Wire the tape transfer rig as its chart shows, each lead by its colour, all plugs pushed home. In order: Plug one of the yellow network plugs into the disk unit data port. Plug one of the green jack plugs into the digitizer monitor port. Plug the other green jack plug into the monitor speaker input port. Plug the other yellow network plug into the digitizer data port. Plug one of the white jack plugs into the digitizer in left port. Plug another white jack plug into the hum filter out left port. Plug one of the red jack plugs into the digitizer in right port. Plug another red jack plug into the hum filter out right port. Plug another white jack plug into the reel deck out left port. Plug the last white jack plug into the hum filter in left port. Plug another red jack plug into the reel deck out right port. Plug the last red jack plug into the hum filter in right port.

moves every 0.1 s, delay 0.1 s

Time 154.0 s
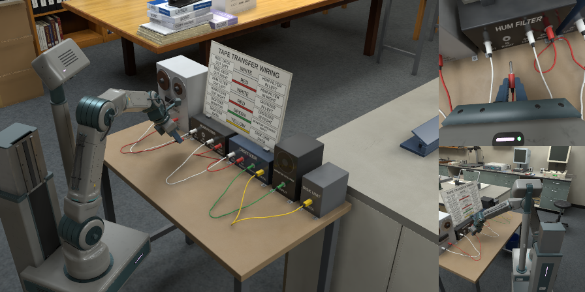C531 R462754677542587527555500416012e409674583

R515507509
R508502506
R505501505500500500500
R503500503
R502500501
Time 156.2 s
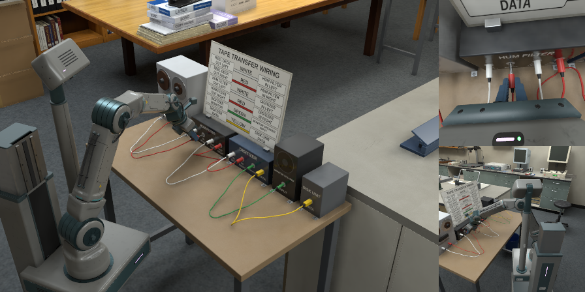C531 R475757685540585534564500423012e418679589

R505500503
R505500504
R506500504501500499500
R506500504
R506500504
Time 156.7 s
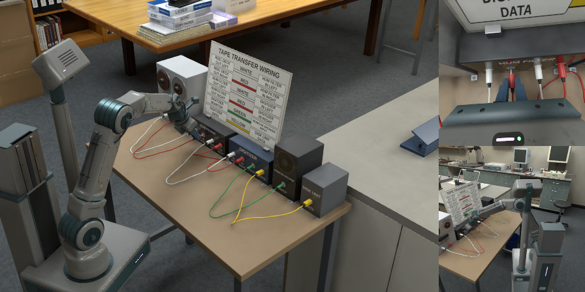C531 R477757686540585534564500424012e419680590

R507500506
R508500507
R509500507
R509500507
R509500507
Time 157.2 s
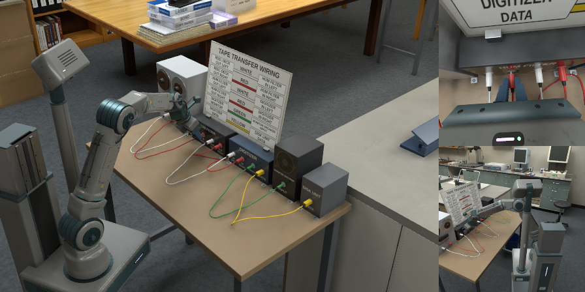C531 R479757688540585534564500423012e420681592

R509500507
hold
hold
R505500503
R503500502
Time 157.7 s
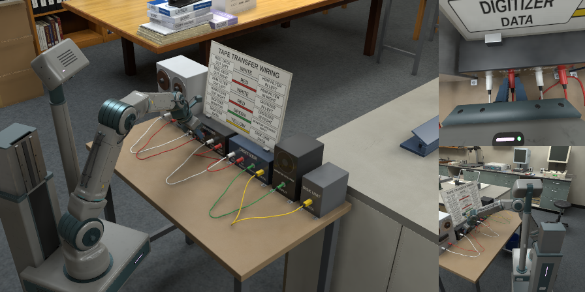C531 R480757689540585533564500423012e422682593

hold
hold
hold
R500500500500500500500
hold
hold
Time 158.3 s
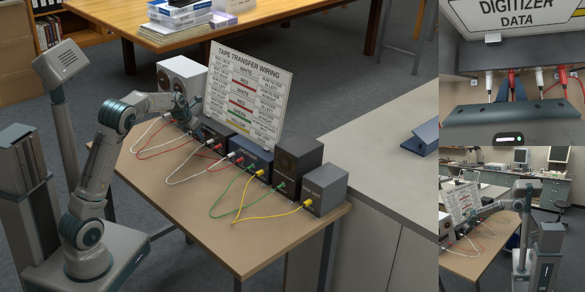C531 R480757689540585534564500423012e421682592

hold
R501500500500500500515
hold
hold
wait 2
R499498499501500499500
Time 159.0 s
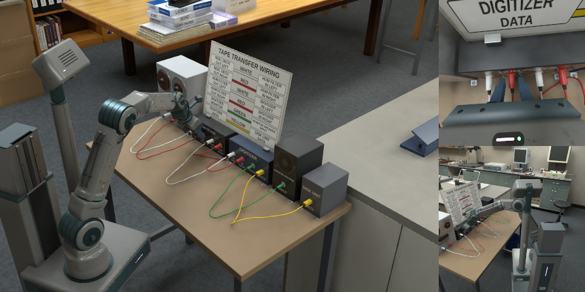C531 R480757689540585534564500423027e421682592

R497494497
R488482490
R477469481499500501500
R465456471498500503500
R460450466496500505500
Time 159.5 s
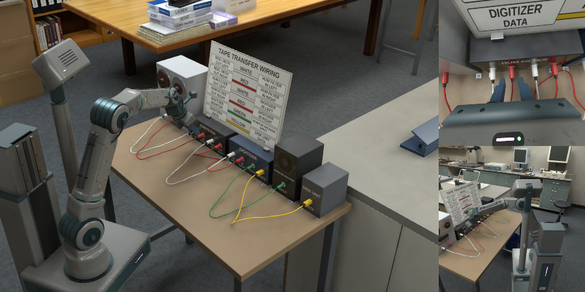C531 R473748683540585534564500424027e417678587

R459450467494500506500
R463454470493500507500
R469461474494500507500
R473467478495500507500
R481477485496500505500
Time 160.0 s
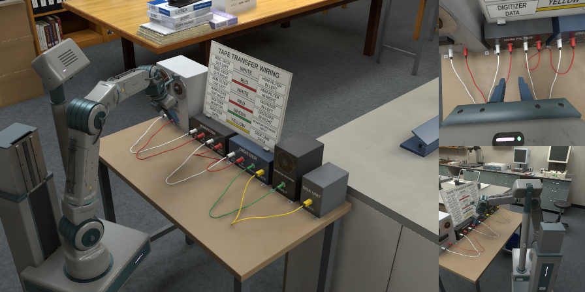C531 R455725668531591526564500424027e403670573

R490487492497500503500
hold
R499499499
hold
hold
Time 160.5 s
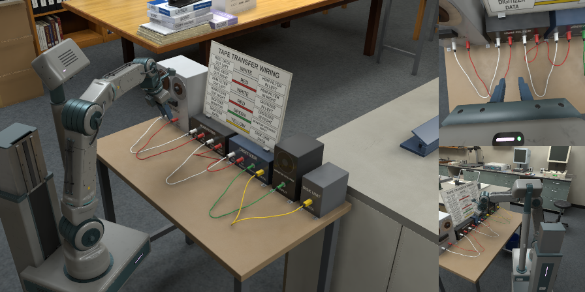C531 R451720664527593523564500424027e401670570

hold
hold
hold
hold
hold
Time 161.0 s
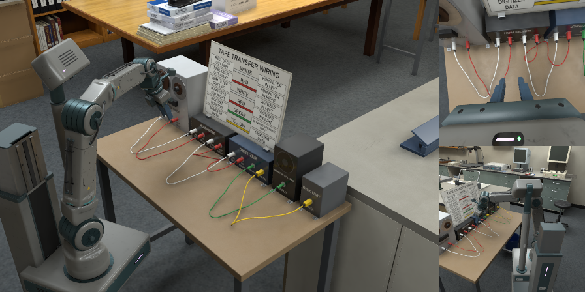C531 R451720664527593523564500424027e401670570

done
